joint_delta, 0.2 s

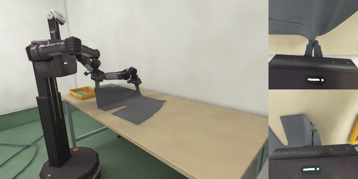R joints 96 7 -101 108 -70 8 133, 322 76 159, -11 13 -98, -84 51 17, 3. L joints 26 21 -15 75 45 -95 19, 577 416 71, 10 37 -92, -86 51 11, 5. Torso joints 765. Base. Camera 971 -1080 455, -27 93 -24, 96 26 -5

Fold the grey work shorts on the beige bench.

R506525510488496535469497 L514507481491498486508495 B500500500
